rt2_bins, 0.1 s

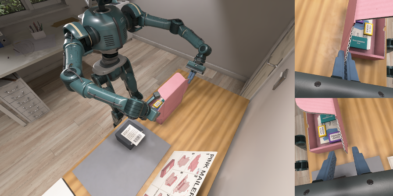R 604 -192 1040, 0 61 -79, 100 0 0, 35. L 599 158 1003, 1 -61 -79, -100 0 -2, 2. Base. Camera 853 -514 1621, -44 48 -76, 74 67 -1

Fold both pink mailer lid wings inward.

0 128 136 118 128 128 128 175 128 128 128 128 128 128 255 128 128 128
